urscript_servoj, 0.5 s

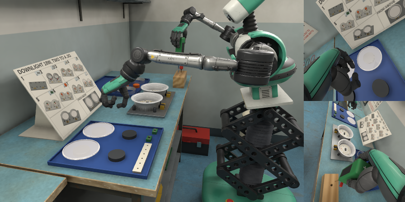R joints 121 81 -80 114 122 -79 -25, 437 -248 1042, 0 4 -100, 45 89 3, 36, tips 15 22 124, 19 72 125, 4 73 125, -12 63 121, -27 68 109. L joints 135 82 -119 94 80 -57 25, 575 477 904, -1 0 -100, -98 -18 1, 4, tips 17 -33 106, 18 -61 108, 7 -43 74, -10 -40 66, -21 -39 60. Torso joints 159. Base. Camera 263 1178 1229, 22 -91 -36, -97 -24 0
servoj([2.1127, 1.4187, -1.3916, 1.9895, 2.1283, -1.3762, -0.4304]) # right
rq_move(160) # right
set_thumb([0.015, 0.022, 0.124]) # right
set_index([0.019, 0.072, 0.125]) # right
set_middle([0.004, 0.073, 0.125]) # right
set_ring([-0.012, 0.063, 0.121]) # right
set_little([-0.027, 0.068, 0.109]) # right
servoj([2.3489, 1.4282, -2.0784, 1.6353, 1.3890, -1.0009, 0.4416]) # left
rq_move(244) # left
set_thumb([0.017, -0.033, 0.106]) # left
set_index([0.018, -0.061, 0.108]) # left
set_middle([0.007, -0.043, 0.074]) # left
set_ring([-0.010, -0.040, 0.066]) # left
set_little([-0.021, -0.039, 0.060]) # left
set_torso([0.159])
set_base([0.000, 0.000, 0.0000])

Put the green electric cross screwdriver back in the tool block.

servoj([2.1071, 1.4346, -1.3910, 1.9937, 2.1259, -1.3751, -0.4354]) # right
rq_move(201) # right
set_thumb([0.020, 0.067, 0.104]) # right
set_index([0.020, 0.044, 0.115]) # right
set_middle([0.004, 0.057, 0.120]) # right
set_ring([-0.013, 0.061, 0.120]) # right
set_little([-0.027, 0.067, 0.109]) # right
servoj([2.3491, 1.4293, -2.0784, 1.6361, 1.3881, -1.0010, 0.4417]) # left
set_base([0.000, 0.000, -0.0001])
